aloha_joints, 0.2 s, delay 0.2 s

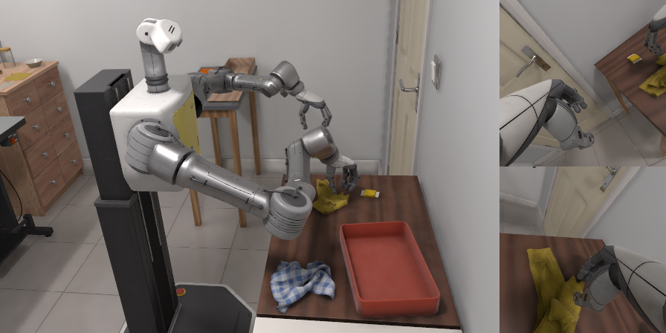R joints 65 25 -73 108 41 -72 56, 576 115 836, -4 -3 -100, 75 66 -4, 28, tips 15 30 133, 25 73 135, 7 77 135, -12 78 131. L joints -3 76 2 140 52 -75 49, 486 422 922, 0 0 -100, -100 0 0, 51, tips 13 -17 134, 25 -84 135, 7 -85 135, -11 -85 131. Torso joints 651. Base. Camera 553 -1283 1681, -17 86 -47, 99 15 -8
[-0.050, 1.330, 0.031, 2.438, 0.916, -1.301, 0.849, 0.50, 0.013, -0.017, 0.134, 0.025, -0.084, 0.135, 0.007, -0.085, 0.135, -0.011, -0.085, 0.131, 1.139, 0.430, -1.267, 1.891, 0.709, -1.251, 0.977, 0.27, 0.015, 0.030, 0.133, 0.025, 0.073, 0.135, 0.007, 0.077, 0.135, -0.012, 0.078, 0.131, 0.651, 0.000, 0.000, 0.000]

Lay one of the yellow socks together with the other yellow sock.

[-0.051, 1.329, 0.030, 2.439, 0.914, -1.300, 0.850, 0.50, 0.013, -0.017, 0.134, 0.025, -0.084, 0.135, 0.007, -0.085, 0.135, -0.011, -0.085, 0.131, 1.154, 0.367, -1.302, 1.749, 0.745, -1.203, 0.937, 0.34, 0.015, 0.025, 0.134, 0.025, 0.077, 0.135, 0.007, 0.076, 0.135, -0.012, 0.077, 0.131, 0.652, 0.000, 0.000, 0.000]
